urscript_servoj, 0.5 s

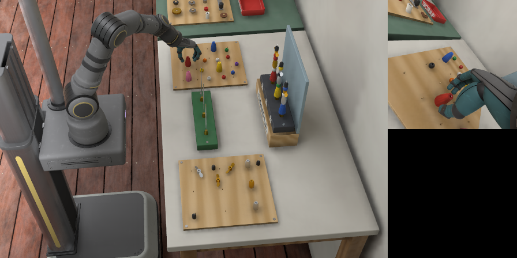R joints -11 24 40 109 -68 39 86, 427 308 33, 0 0 -100, 99 17 0, 33, tips 13 16 104, 20 62 105, 5 62 105. Torso joints 492. Base. Camera 360 -1191 1286, 3 67 -74, 100 -8 -3
servoj([-0.1957, 0.4261, 0.7027, 1.9057, -1.1813, 0.6739, 1.4977])
rq_move(149)
set_thumb([0.013, 0.016, 0.104])
set_index([0.020, 0.062, 0.105])
set_middle([0.005, 0.062, 0.105])
set_torso([0.492])
set_base([0.000, 0.000, 0.0000])

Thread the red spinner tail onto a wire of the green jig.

servoj([-0.1910, 0.4618, 0.7111, 1.9157, -1.2521, 0.6715, 1.5596])
rq_move(197)
set_thumb([0.013, 0.023, 0.104])
set_index([0.020, 0.054, 0.105])
set_middle([0.005, 0.053, 0.105])
set_base([0.000, 0.000, -0.0002])
